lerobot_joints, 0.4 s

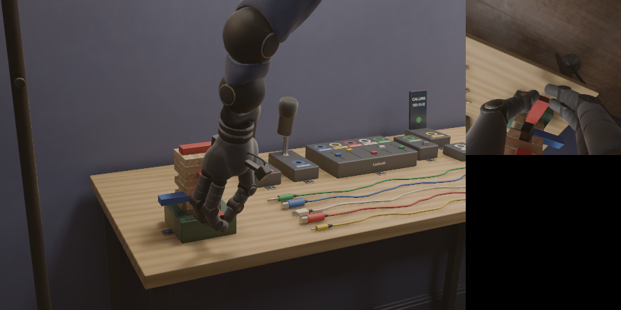R joints -21 128 -11 119 -47 1 93, 565 -682 80, 10 -24 -97, 81 58 -6, 13, tips 0 -19 176, 15 11 175, -15 21 179. Torso joints 609. Base. Camera 678 307 532, -13 -94 -31, -99 13 0
{"j1.pos": -20.9, "j2.pos": 128.3, "j3.pos": -10.9, "j4.pos": 118.9, "j5.pos": -47.1, "j6.pos": 1.0, "j7.pos": 93.1, "grip.pos": 8, "thumb_x.pos": 0.0, "thumb_y.pos": -19.2, "thumb_z.pos": 175.9, "index_x.pos": 15.2, "index_y.pos": 11.3, "index_z.pos": 175.4, "middle_x.pos": -15.2, "middle_y.pos": 20.7, "middle_z.pos": 178.6, "t1.pos": 609.0, "forward.pos": 0.0, "left.pos": 0.0, "turn_left.pos": 0.0}

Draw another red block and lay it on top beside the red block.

{"j1.pos": -19.0, "j2.pos": 131.5, "j3.pos": -8.5, "j4.pos": 120.9, "j5.pos": -50.1, "j6.pos": 4.8, "j7.pos": 101.3, "grip.pos": 0, "thumb_x.pos": 0.0, "thumb_y.pos": -12.4, "thumb_z.pos": 173.0, "index_x.pos": 15.2, "index_y.pos": 11.4, "index_z.pos": 175.1, "middle_x.pos": -15.2, "middle_y.pos": 8.7, "middle_z.pos": 174.6, "t1.pos": 609.7, "forward.pos": 0.0, "left.pos": 0.0, "turn_left.pos": 0.0}
